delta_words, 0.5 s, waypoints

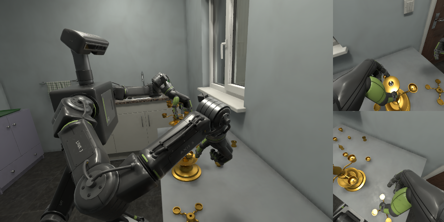R 111 317 493, -44 81 38, 90 36 25, 30, tips 15 16 124, 15 78 125, 7 44 74, -10 40 66, -22 39 60. L 64 253 757, 1 90 -44, -100 -1 -5, 28, tips 15 -16 124, 15 -72 125, 6 -45 63, -10 -43 56, -22 -42 51. Base. Camera 572, -2 28 96, 100 8 0

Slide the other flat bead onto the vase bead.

R right 0 tipaway 0t500500500i500501500m500500500r500500499l501500500 L down 49 tipaway 0 close 15t501484497i502516496m500500500r500501501l500500500 B500500500
